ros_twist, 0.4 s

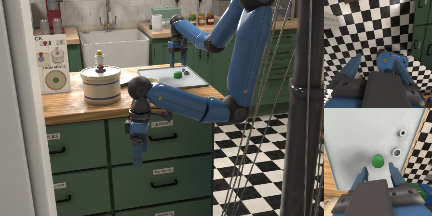R 455 -626 80, 1 -1 -100, -74 -67 0, 62. L 423 353 32, 4 2 -100, 9 -100 -1, 94. Base. Camera 109 1520 638, 19 -92 -35, -98 -19 -3

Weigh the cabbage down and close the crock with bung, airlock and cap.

right_twist: {linear: {x: 0.000, y: -0.003, z: -0.012}, angular: {x: 0.02, y: 0.02, z: 0.00}}
right_gripper: {position: 0.062}
left_twist: {linear: {x: 0.000, y: 0.000, z: 0.000}, angular: {x: 0.00, y: 0.00, z: 0.00}}
left_gripper: {position: 0.094}
cmd_vel: {linear: {x: 0.000, y: 0.000}, angular: {z: 0.000}}
